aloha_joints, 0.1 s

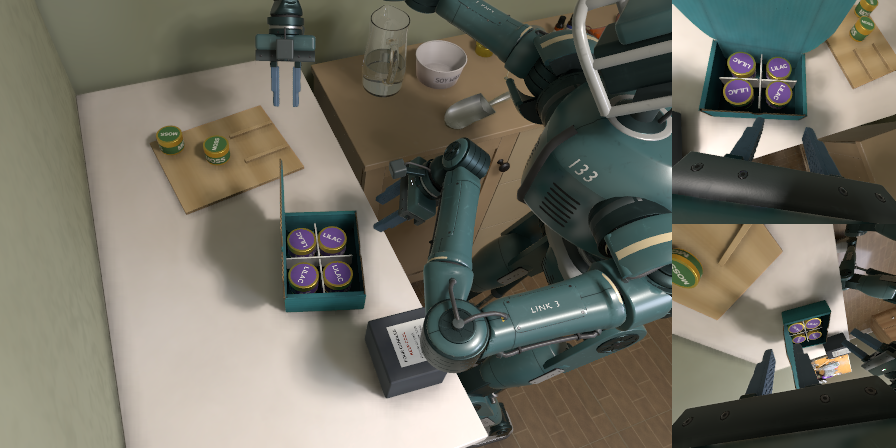R joints 104 47 -95 65 129 -85 -67, 566 -250 232, 5 58 -81, -100 7 0, 26. L joints 83 13 -84 122 -130 98 93, 394 -42 129, 56 -16 -81, -20 -98 5, 54. Torso joints 382. Base. Camera 573 590 961, -9 -59 -80, -100 9 4
[1.443, 0.223, -1.463, 2.133, -2.261, 1.713, 1.629, 0.49, 1.821, 0.824, -1.658, 1.135, 2.256, -1.480, -1.165, 0.24, 0.382, 0.000, 0.000, 0.000]

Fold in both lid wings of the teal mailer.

[1.449, 0.287, -1.446, 2.150, -2.221, 1.667, 1.534, 0.23, 1.805, 0.801, -1.653, 1.142, 2.250, -1.458, -1.153, 0.24, 0.382, 0.000, 0.000, 0.000]
